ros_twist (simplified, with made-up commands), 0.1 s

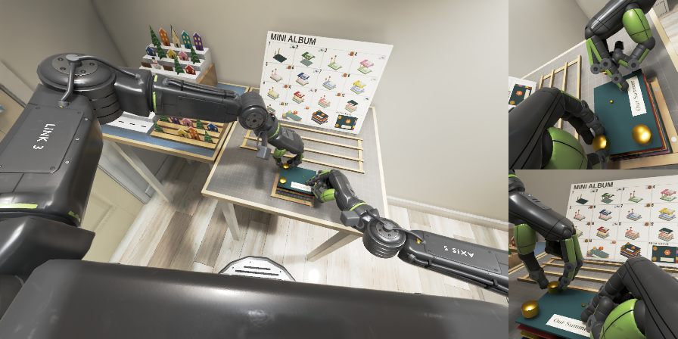R 378 -135 64, 38 65 -66, 91 -17 37, 0, tips 21 44 80, 18 42 122, 6 44 74, -10 40 66, -22 39 60. L 432 -64 75, 1 1 -100, -15 99 1, 14, tips 17 -32 124, 24 -63 125, 6 -60 124, -10 -43 56, -22 -42 51. Base. Head 5 57. Camera 90 5 549, 55 5 -83, 9 -100 0

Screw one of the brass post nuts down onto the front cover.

right_twist: {linear: {x: 0.000, y: 0.000, z: 0.000}, angular: {x: 0.00, y: 0.00, z: 0.00}}
right_gripper: {position: 0.000}
right_thumb: {thumb_x: 0.000, thumb_y: 0.000, thumb_z: 0.000}
right_index: {index_x: 0.010, index_y: -0.008, index_z: -0.005}
right_middle: {middle_x: 0.000, middle_y: 0.000, middle_z: 0.000}
right_ring: {ring_x: 0.000, ring_y: 0.000, ring_z: 0.000}
right_little: {little_x: 0.000, little_y: 0.000, little_z: 0.000}
left_twist: {linear: {x: 0.000, y: 0.000, z: 0.000}, angular: {x: -0.01, y: -0.01, z: -1.17}}
left_gripper: {position: 0.000}
left_thumb: {thumb_x: 0.000, thumb_y: 0.000, thumb_z: 0.000}
left_index: {index_x: 0.000, index_y: 0.000, index_z: 0.000}
left_middle: {middle_x: 0.000, middle_y: 0.000, middle_z: 0.000}
left_ring: {ring_x: 0.000, ring_y: 0.000, ring_z: 0.000}
left_little: {little_x: 0.000, little_y: 0.000, little_z: 0.000}
cmd_vel: {linear: {x: 0.000, y: 0.000}, angular: {z: 0.00}}
head: {pan: 0.00, tilt: 0.00}
